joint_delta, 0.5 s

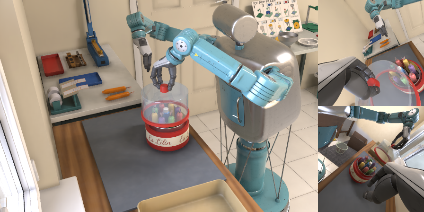R joints 117 53 -70 97 121 -86 -31, 497 -195 265, 0 0 -100, 12 99 0, 6, tips 15 31 124, 16 62 125, 6 44 74. L joints 133 39 -82 81 117 -82 -12, 556 145 341, 0 1 -100, -47 88 0, 23, tips 15 -27 124, 20 -64 125, 4 -67 125. Torso joints 163. Base. Camera 1002 1188 928, -32 -80 -51, -92 40 -4

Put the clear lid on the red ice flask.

R499499499499499501499501t500500500i500500500m500500500 L518423490615466583679485t503466486i500524490m501513495 B500500500
